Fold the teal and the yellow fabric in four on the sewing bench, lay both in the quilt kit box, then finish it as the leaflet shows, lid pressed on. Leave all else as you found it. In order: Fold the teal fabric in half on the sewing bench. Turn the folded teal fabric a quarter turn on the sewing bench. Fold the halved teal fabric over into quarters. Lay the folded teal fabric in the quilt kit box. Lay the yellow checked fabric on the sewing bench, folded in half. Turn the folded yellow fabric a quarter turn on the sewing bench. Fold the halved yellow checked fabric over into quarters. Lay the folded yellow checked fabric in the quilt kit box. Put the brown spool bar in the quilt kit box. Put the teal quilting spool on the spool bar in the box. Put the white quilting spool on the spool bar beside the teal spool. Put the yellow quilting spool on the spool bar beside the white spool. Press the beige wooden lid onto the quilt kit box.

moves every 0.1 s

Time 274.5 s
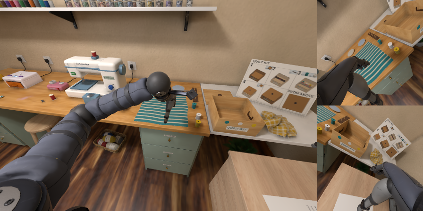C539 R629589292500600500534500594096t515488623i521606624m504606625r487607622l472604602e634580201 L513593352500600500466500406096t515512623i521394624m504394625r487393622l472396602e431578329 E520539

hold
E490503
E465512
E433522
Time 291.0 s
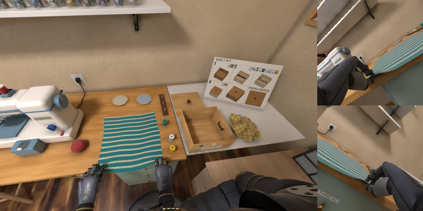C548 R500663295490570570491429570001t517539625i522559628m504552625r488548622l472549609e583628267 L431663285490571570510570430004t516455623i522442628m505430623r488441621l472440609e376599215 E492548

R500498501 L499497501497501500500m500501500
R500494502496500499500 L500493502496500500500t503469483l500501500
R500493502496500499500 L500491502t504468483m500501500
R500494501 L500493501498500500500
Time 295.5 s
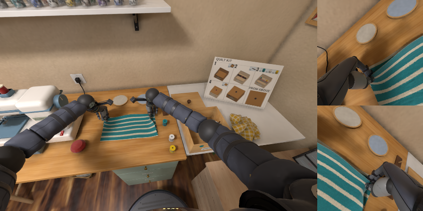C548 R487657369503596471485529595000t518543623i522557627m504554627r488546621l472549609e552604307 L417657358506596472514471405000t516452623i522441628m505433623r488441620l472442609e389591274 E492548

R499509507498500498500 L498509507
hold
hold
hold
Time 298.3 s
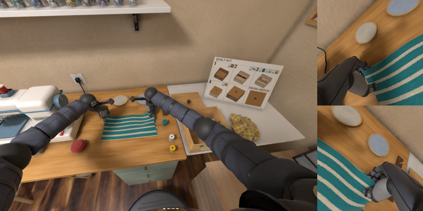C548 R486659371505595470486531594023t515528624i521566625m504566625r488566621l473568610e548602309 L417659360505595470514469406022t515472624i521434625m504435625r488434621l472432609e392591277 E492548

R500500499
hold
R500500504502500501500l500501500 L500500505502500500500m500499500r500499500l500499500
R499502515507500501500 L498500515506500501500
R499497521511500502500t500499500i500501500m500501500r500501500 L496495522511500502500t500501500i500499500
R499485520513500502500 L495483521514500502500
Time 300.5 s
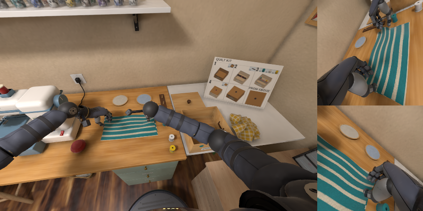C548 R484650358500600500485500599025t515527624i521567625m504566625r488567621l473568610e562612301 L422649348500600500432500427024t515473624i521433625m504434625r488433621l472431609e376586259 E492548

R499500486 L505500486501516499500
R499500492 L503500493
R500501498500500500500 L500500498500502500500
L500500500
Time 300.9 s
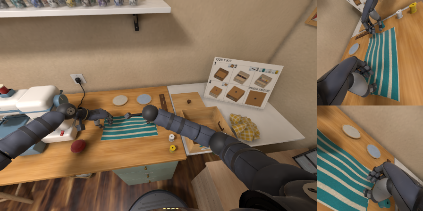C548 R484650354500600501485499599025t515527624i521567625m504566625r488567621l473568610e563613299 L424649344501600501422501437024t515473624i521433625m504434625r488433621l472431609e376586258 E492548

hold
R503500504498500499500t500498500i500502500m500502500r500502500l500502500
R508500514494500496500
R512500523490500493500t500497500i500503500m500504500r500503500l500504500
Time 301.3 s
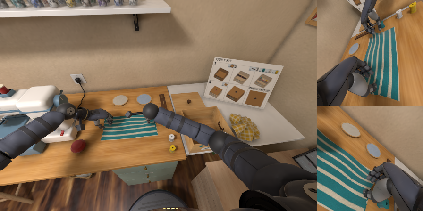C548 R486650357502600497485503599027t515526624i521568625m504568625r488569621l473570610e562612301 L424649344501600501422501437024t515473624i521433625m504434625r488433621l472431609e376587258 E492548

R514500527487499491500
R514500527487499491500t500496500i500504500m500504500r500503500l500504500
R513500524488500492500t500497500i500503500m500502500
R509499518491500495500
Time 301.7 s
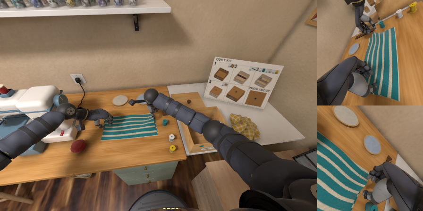C548 R492651367515597479486523596035t515522624i521572625m504572625r488572621l472574610e555603308 L424649344501600500422501437024t515473624i521433625m504434625r488433621l472431609e376586258 E492548

R505499509
hold
hold
R500500499500500499500
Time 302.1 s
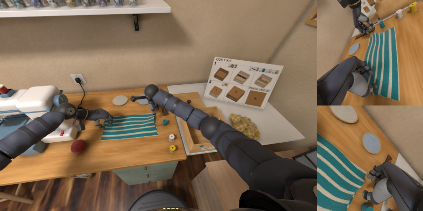C548 R493650369517595475486527595036t515521624i521572625m504572625r488572621l472574610e554601309 L424649344501600500422501437024t515473624i521433625m504434625r488433621l472431609e376586258 E492548

hold
R500500500
R501504499
R503513497
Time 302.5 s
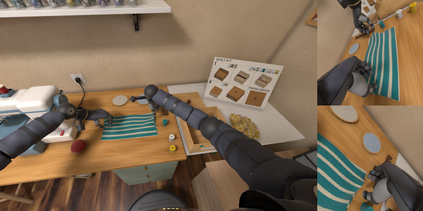C548 R493651369518595475487528595036t515521624i521572625m504572625r488572621l472574610e553602309 L424649344501600500422501437024t515473624i521433625m504434625r488433621l472431609e376587258 E492548

R504519496
R503519498
R501515501
R499512504
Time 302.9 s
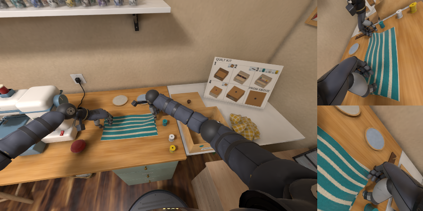C548 R494658368518595475487528595036t515521624i521572625m504572625r488572621l472574610e553604307 L424649344501600500422501437024t515473624i521433625m504434625r488433621l472431609e376587258 E492548

R499507509
R498501512
R498495511t500501500i500502501e495491507
R497485508i500503501
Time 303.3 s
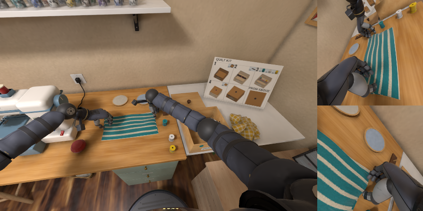C548 R494659372518595475487528595035t515521624i521571625m504572625r488572621l472574610e551602309 L424649344501600501422501437024t515473624i521433625m504434625r488433621l472431609e376587258 E492548

R494478500502500502500t500503500i499500500r500494500l500494500
R490479487507500505500t501509498i500496499m500498499
R489486476511501507500t500501500i500498500m500499500r500496500l500496500
R487492469513502508500t501509498i500495499m500497499r500501500l500500499
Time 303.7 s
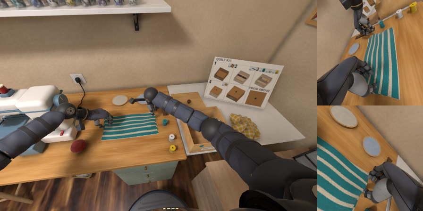C548 R491652370513597481486521597029t515527624i521570625m504571625r488567621l472569610e556604308 L424649344501600500422501437024t515473624i521433625m504434625r488433621l472431609e376586258 E492548

R486495468513502509500t500499501i500499501m500499501r500500501l500500499
R486497471512501508500t500500501i500498501m500496501
R490497478508501506500t499500500i500499500m500500501r500499500
R495498489504501503500t501514497i500492498m500496499
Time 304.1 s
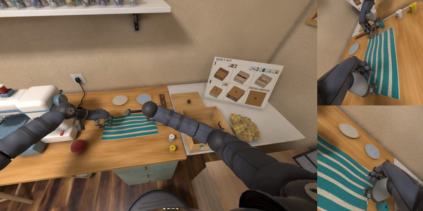C548 R484649357500600500487500599025t515528624i521567626m504568626r488567622l472569609e562612301 L424649344501600500422501437024t515473624i521433625m504434625r488433621l472431609e376586258 E492548

R499500497t500499500i500499500m500498500
Rt500496501
hold
R501505501500499500500 L500505502
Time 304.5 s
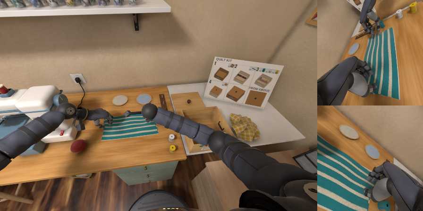C548 R484649356500600501487499599023t515528624i521566626m504566626r488567622l472569609e562612300 L424649344501600500422501437024t515473624i521433625m504434625r488433621l472431609e376586258 E492548

R502516504 L501517508500501500500
R502526505500499500500e502502497 L502526511
R501528504 L502528508
R501523504500497500500 L502523500500498500500
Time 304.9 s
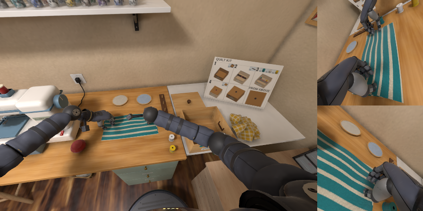C548 R484658358500600501486499599024t515528624i521566626m504566626r488567622l472569609e562613299 L424658347501600500421501438024t515473624i521433625m504434625r488433621l472431609e380591261 E492548

R498515506500493500500 L504515487500493501500
R496507512500488500500 L507508476501488501500
R495507516500484500500t500501500m500501500 L512507467500484500500t501500500
R493507519500482500500i500502500 L516507464499482499500m501500500
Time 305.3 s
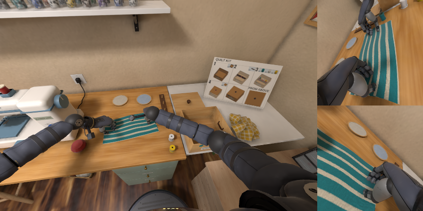C548 R482661363499600501470499595025t515525624i521565625m504565625r488567622l472569609e562611302 L427662340500600502432501427023t513472624i521433625m503434625r488433621l472431609e376591256 E492548

R492507520500481500500t500503500m500502500 L520507464498481499500
R490507518500481500500 L524507465498481500500t503502501
R489507515500482500500t500504500 L527506468499482500500t503503501
R488507513501482500500t500505499i501502500m500502501 L529506471499482500500i500501501
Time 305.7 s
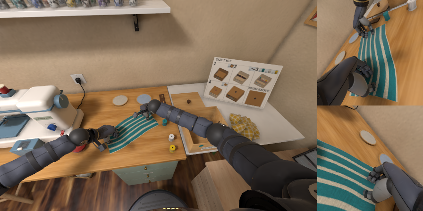C548 R478661370499600500446499584027t514524625i521566625m504566625r488567622l472569609e559606307 L436661327500600502454501411022t513471624i521433625m504434625r488433621l472431609e375594246 E492548

R487507512501482500500t501506499 L532506474499482499500t504504502m500499501
R487507510501482500500t501507499 L534506477499482499500e519529493
R486507507500483500500t502506499 L536507480499482500500t504504501i501501500e524532498
R487506504500483500500t502506499 L538507483499483500500
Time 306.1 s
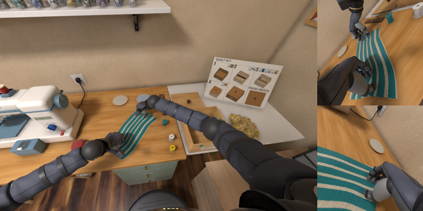C548 R472661373500600500426499567026t514526624i522567625m504566625r488567622l472569609e554601311 L450661318500600502478502402023t514471624i521433626m504433626r488433621l472431609e382605242 E492548

R486506502500483501500i499500500 L539507485498483499500i501502499
R486506500500483501500t503505500 L539507488498483499500t504505501
R486506497500483501500t503505500 L540506490499483500500t504505501
R488502495500485501500i500500501m499501501 L537502492499485500500
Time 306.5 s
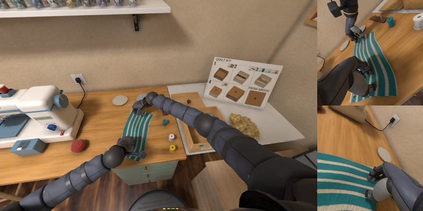C548 R467661373499600501413499550025t513527624i521567625m504566625r488567622l472569609e547598312 L464661313500600501500501400022t515472624i521434625m504434625r488433621l472431609e398620244 E492548

R491494495500489500500 L528494495499489500500
R496484495500494501500t504503499m499502500e507493505 L515484497500493500500t503506501i500499500m499499500r500499500l500499500
R503473491501499501500t501499500m500501500 L502475497502498500500t499502500
R513472482501504502500t499494500i500502499m501502499r500503500l500503501 L491477495503502500500t497500499i500496500m500498499r500497500l500497500
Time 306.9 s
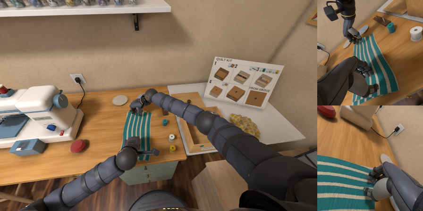C548 R466655370499600501408498538021t517531624i521567626m503568626r488567622l472569609e550596312 L473655310500600501514501401028t518477625i521434625m503433626r488433621l472431609e408625245 E492548

R522481469502508503500t498493501 L482486493505505500500
R530489460502510504500t498493501i500504500m500503500r500504500l500504500 L477494492506506500500t498501500i500495500m501496500r500496500l500496500e466482484
R532491456502511505500t499495500m500502500 L474497490506507500500
R532491455502512505500t500495500i500505500m500504500r500504500l500504500 L474498489507507500500t499504500i499496500m500495500r500496500l500496500
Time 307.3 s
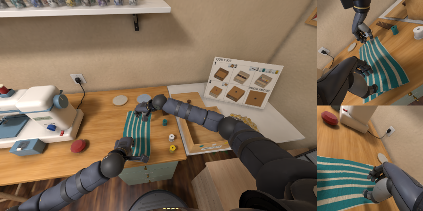C548 R476649355493600505414492550033t515523625i521570626m504571625r488571622l472573609e573601307 L464651307500600509505509401033t515477625i522429625m504429625r488429621l472427609e395618239 E492548

R532491454503512505500i500503500 L476499489507507500500
R530493453503512505500t500496500i500505500m500504500r500505500l500504500 L480500488507507500500t500505500i500496500m500496500r500496500l500495500
R526498451503512505500t500497500i500503500m500503500 L486502487508508500500t500503500
R519504448505513506500t500495500i500504500m500504500r500505500l500505500 L491503487509508500500t500504500i500495500m500496500r500495500l500495500
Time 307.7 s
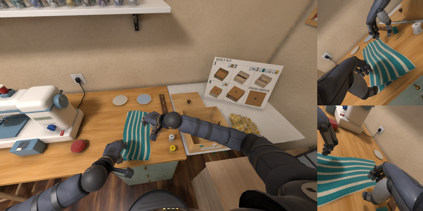C548 R489646335487598512425482564042t515519625i521576626m504575625r488576622l472577609e591609293 L456651303502598520494520402042t515482625i521425625m504425625r488424622l472422609e382608229 E492548

R512510446507513507500i500503500m500503500r500503500 L496504487509509499500t500503500i500497500
R506514445509513507500t500495500i500504500m500505500r500504500l500505500 L500505487510510498500t500505500i500496500m500495500r500495500l500496500
R502517445509513507500 L503506487510509498500i500497500r500497500
R499517448508512507500t500497500i500504500m500504500r500503500l500503500e497525435 L505506488509508498500t500504500i500496500m500496500r500497500l501497500
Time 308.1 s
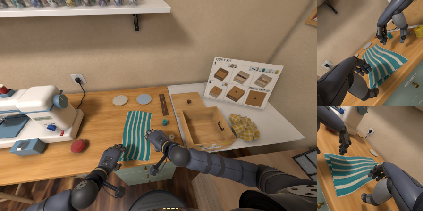C548 R492650313480594526441467574052t515514625i521580626m504580625r488581622l472583609e596622267 L456653298507594533482534408051t515486624i521420625m504420625r488419622l472417609e378602220 E492548

R498515457507510506500t500498500m500502500r500502500e496516444 L506505490508508498500m500498500
R499511469506507504500e496509459 L505505493506506499500l500499500
R499506485 L503503496
R500502496501501500500 L501501499
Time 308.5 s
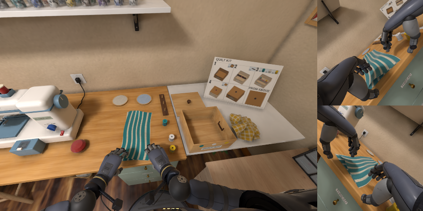C548 R492655300477590536452457577055t515512625i521582626m504582625r488582622l472585609e595626250 L458654295511591541475542413055t515489625i521418625m504418625r488418622l472415609e377600216 E492548

hold
hold
R496504500i500499500 L495505501t500503500i500497500m500497500r500497500l500497500
R492508499t500501500i500499500r500499500l501499500 L491509502t500504500i500496500m500496500r500496500l500496500
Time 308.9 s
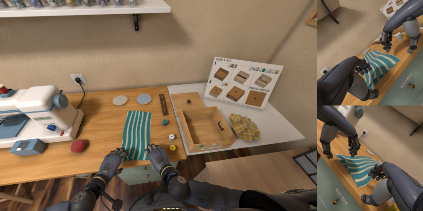C548 R491655300477590536452457577055t515512625i521582626m504582625r488582622l472585609e594627249 L458655295512591540475542413056t515489625i521418625m504418625r488417622l472415609e377600216 E492548

R489510499499500499500m500499500 L489512502499500500500t500505500i500495500m500495500r500494500l500495500
R490511499m500499500 L489512502r500496500
R492512499 L490514502t500504500i500496500m500496500r500496500l501497499
R494514499 L493515501i500498500r500498500e500500502
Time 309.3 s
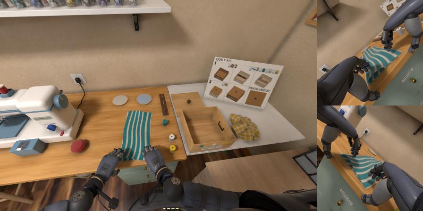C548 R487660299478591535452459577054t515513625i521582626m504581625r488582622l473584609e590629248 L453661296512591540475541412067t515494625i521412625m504412625r488411622l472410609e376599215 E492548

R496517499 L496517500l500498499e503504500
R498518500502500502500 L499517500503500500500i500501500m500500501r500503500l500502501e506508495
R501514498508500505500 L501513497509500498500t501493500i500504500m500502500r500506500l500504501
R503510496514500508500 L502508493515500496500t500497500m500503500r500503500l500505501
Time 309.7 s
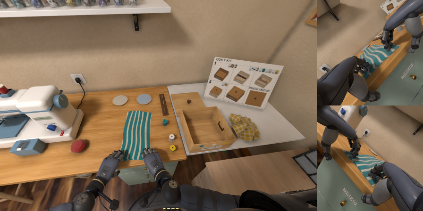C548 R486666299475588540454453575055t515513625i521582625m504582625r488582622l473584609e589629245 L452667296512588545476547415069t515495625i521411625m504410625r488413622l473411609e379601213 E492548

R502511494516500510500e504499481 L502509490517500495500t500496500i500505500m500505500r500503500l500503500
R501510493515500509500t500502500i500495500m500496500r500498500l500498500e501499489 L503508490517500494500t500496500i500506500m500505500r500504500l500504500
R500507494511500507500t501508499i500496500m500497500r500497500l500496500e500500495 L503505492513500495500m500505500
R500504495506500504500t500503500i500501500r500497500l500498500 L503503494508501497500t500496500i500506500m500505500r500505500l500504500
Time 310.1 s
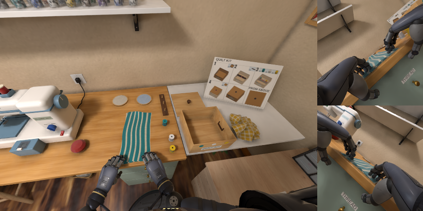C548 R486668298465575556460434563055t515514625i521584626m504584625r488581622l473583609e589629240 L453669293518575563480566427062t515490625i521413625m504413625r488417622l473416609e383606207 E492548

R500502496502500502500t500504500i500497500r500498500l500498500 L502500496t500496500i500506500m500505500r500504500l500503500
R500500496t500512498i500491499m500494499r500498500l500498500 L502499497501500500500i500506500m500509500r500505500l500504500
R499499497t500503500i500493500m500495500r500495500l500496500 L502498497t500496500i500505500m500505500r500505500l500504500
R499499497t500502500i500488500m500491500r500495500l500496500 L502498497t500497500i500509500m500509500r500505500l500504500
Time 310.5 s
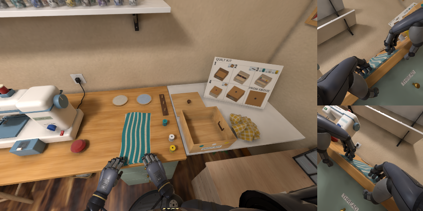C548 R485668296463572559463430561041t515524623i521581625m504581625r488577622l473579609e589629239 L454668292519572567480570431051t515485625i521418625m504418626r488422622l473421609e384606206 E492548

R500499497t500499500i500498500m500499500r500499500l500499500 L501498498t500496500i500505500m500506500r500505500l500504500
R500499497t501511498i500494499m500497499r500499500l500499500 L501498498t500496500i500508500m500509500r500505500l500504500
R500499497t500502501i500501500m500494500r500495500l500496500 L501498498t500496500i500505500m500506499r500505500l500504500
R499498498t499501501m500490500r500495500l500492500 L501498497t500496500i500508500m500507499r500505500l500504500
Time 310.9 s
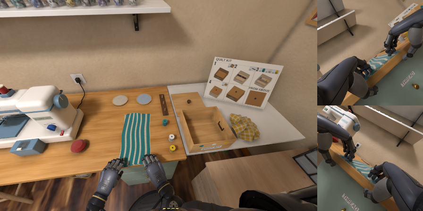C548 R485667295463572559462430561034t516529623i521577625m504577625r488573622l473576609e590629238 L454667291519572567480570431041t515480625i521425625m503424626r488428622l473426609e384605206 E492548

R499498498t499500501i500501500m500488500r500495500l500496500 L501498497t500496500i500505500m501507499r500505500l500504500
R499498498t500505499i500495500m501498499r499500500l500500499 L501498498t500495500i500509500m500509500r500505500l500504500
R500498497t500502500i500496500m501499499r500497500l500497500 L501498498t500495500i500506500m500505500r500505500l500505500
R500498497t500503500i500489500r500495500l500495500 L501498498t500495500i500506500m500506500r500505500l500505500
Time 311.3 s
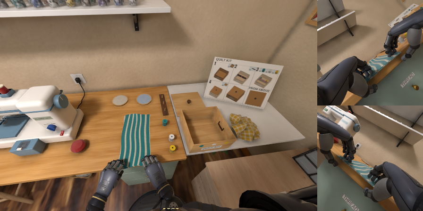C548 R485666294463572559462431561029t515530624i521575626m504572625r487569622l472571609e590629238 L455666290519572567480570431029t515475625i521431626m504431626r488435622l472431609e383605205 E492548

R499497498i500488500 L501498497t500495499i500507499m500507499r500505500l500505500
R499497498t500503500i500487500r500495500l500495500 L501498498t500495499i500508499r500506500l500506500
R499497498t500503500i500488500r500495500l500495500 L501498498t499495500i500507500m500506500l500506500
R500498498t500503500i500492499r500495500l500495500 L501497498i500506500m500506500r500506500l500506500
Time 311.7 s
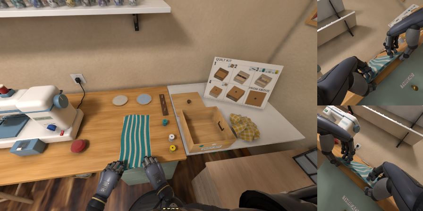C548 R485664293463572559462430561021t515532624i521564627m504572625r488562622l472564609e590629237 L455665289519572567480570431017t515469624i521437626m504437626r487441622l472438609e383605205 E492548

R500499498t500503500i500490499r500495500l500495500 L501497498t500497500i500507499m500506499r500506500l500506500
R500499498t500503500i500497499r500495500l500495500 L501498498t500495500i500508499m500507499r500506500l500506500
Rt500504500r500495500l500495500 L501499499i500507499m501506499r500506499l500506500
Rt500504500r500495500l500495500 Lt500494500i500507500m501506500r500507499l500506500
